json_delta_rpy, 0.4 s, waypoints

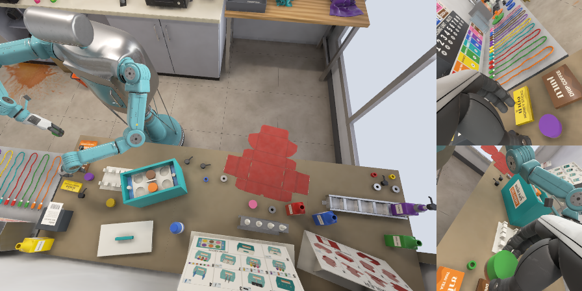R 420 -120 263, 0 0 -100, 3 100 0, 40, tips 15 18 124, 21 73 125, 4 74 125. L 567 42 160, 0 0 -100, -53 85 0, 50, tips 16 -14 125, 21 -79 126, 4 -80 125. Base. Camera 526 853 1205, -35 -15 -93, -38 92 -1

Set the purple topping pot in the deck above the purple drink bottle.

{"right": {"position": {"x": 0.0, "y": 0.1, "z": 0.1}, "grip": 0.27, "thumb": {"thumb_x": 0.4, "thumb_y": 4.1, "thumb_z": -0.3}, "index": {"index_x": -0.2, "index_y": -1.8, "index_z": -0.3}, "middle": {"middle_x": 0.1, "middle_y": -1.2, "middle_z": 0.3}}, "left": {"position": {"x": -2.6, "y": -27.6, "z": -101.4}, "rotation": {"roll": 0.0, "pitch": 0.2, "yaw": -2.5}, "thumb": {"thumb_x": 0.1, "thumb_y": -0.3, "thumb_z": 0.0}, "index": {"index_x": 0.0, "index_y": -0.2, "index_z": 0.0}, "middle": {"middle_x": 0.0, "middle_y": -0.1, "middle_z": 0.0}}, "base": {"forward": -0.1, "left": 0.1, "turn_left": 0.0}}
